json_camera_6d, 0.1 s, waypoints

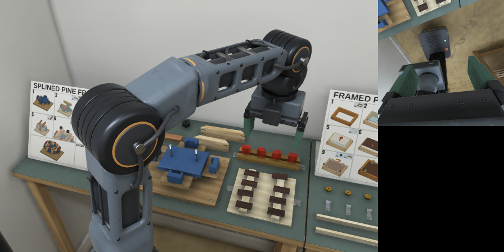R 181 17 723, 4 79 61, 90 24 -37, 94. Base. Camera 882, -4 -79 -61
{"arm": {"position": [0.181, 0.017, 0.723], "rotation": [0.443, -0.565, 0.696, 0.896, 0.242, -0.374], "gripper": 0.094}, "base": [0.000, 0.000, 0.000]}

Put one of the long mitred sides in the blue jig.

{"arm": {"position": [0.180, 0.016, 0.724], "rotation": [0.443, -0.565, 0.696, 0.896, 0.241, -0.374], "gripper": 0.094}, "base": [0.000, 0.000, 0.251]}
